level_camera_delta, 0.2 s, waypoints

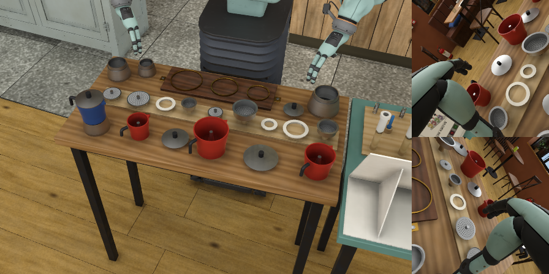R -239 821 1201, 0 100 0, 34 0 -94, 81, tips 13 -20 98, 18 95 101, 3 96 102. L 316 777 992, 0 100 0, 62 0 78, 81, tips 13 31 89, 18 -110 90, 3 -111 91. Base. Camera 1788, -1 73 69, 100 1 0

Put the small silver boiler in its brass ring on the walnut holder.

R509528524500481500500t500503502i500487504m500487503 L500500500t500500500i500500500m500500500 B500500500
